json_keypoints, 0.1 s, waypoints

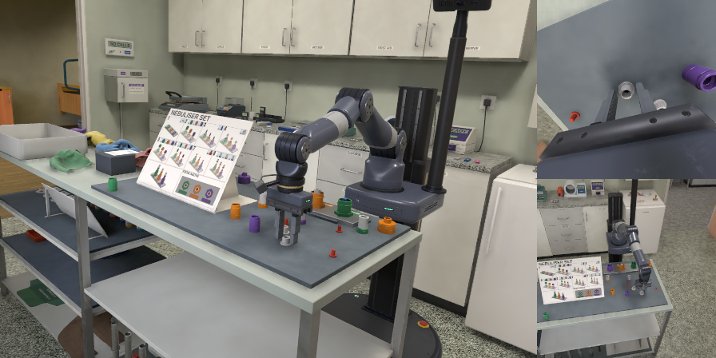R 719 60 32, 0 0 -100, -2 -100 0, 36. Base. Camera 1493 634 421, -75 -62 -25, -65 76 6
{"arm": {"points": [719.4, 60.0, 152.3, 719.7, 88.4, 32.4, 718.7, 32.5, 32.2]}, "base": [0.0, 0.0, 0.000]}

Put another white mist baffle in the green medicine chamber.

{"arm": {"points": [719.4, 60.0, 153.1, 719.5, 75.4, 33.2, 719.0, 45.4, 33.1]}, "base": [0.0, 0.2, 0.000]}
